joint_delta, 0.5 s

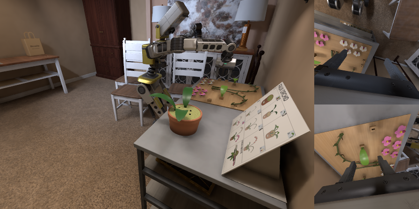R joints 107 35 -109 63 -56 81 115, 564 -204 958, 0 33 -94, -100 3 1, 64. L joints 126 75 -89 130 -66 106 -121, 302 279 1046, 14 0 -99, 0 100 0, 110. Torso joints 332. Base. Camera 557 -1261 1244, -36 81 -46, 91 41 0

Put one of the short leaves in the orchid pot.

R435371501433486420568500 L500500500501500500500500 B500500500
